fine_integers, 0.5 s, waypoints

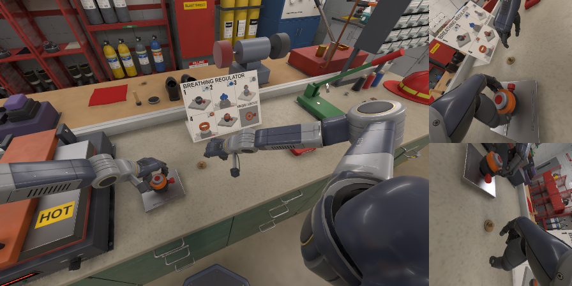R 527 -209 67, 33 -20 -92, 53 85 1, 36, tips 15 12 125, 15 81 125, 6 44 74, -10 40 66, -21 39 60. L 497 48 83, 1 0 -100, -62 79 0, 53, tips 16 -13 124, 24 -81 125, 6 -81 125, -10 -42 56, -22 -42 51. Base. Head -22 47. Camera 109 -32 653, 63 -25 -73, -38 -93 0
52722,-20883,6729,7695,26447,-1396,3557,1548,1184,12457,1523,8131,12523,610,4352,7412,-994,4006,6604,-2100,3910,5950,49738,4763,8269,-10236,29634,6,5284,1559,-1301,12442,2352,-8088,12542,598,-8082,12543,-1035,-4206,5617,-2204,-4150,5092,0,0,0,-3850,8216

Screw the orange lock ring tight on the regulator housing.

52725,-20856,6814,7688,26444,-1404,3501,1556,1185,12458,1532,8131,12525,611,4353,7423,-1001,4002,6559,-2140,3912,5882,49677,4748,8249,-4993,30993,65,3777,1576,-3158,12130,2233,-6985,12436,598,-6968,12323,-1062,-4231,5597,-2160,-4152,5111,-19,-18,0,-3846,8213
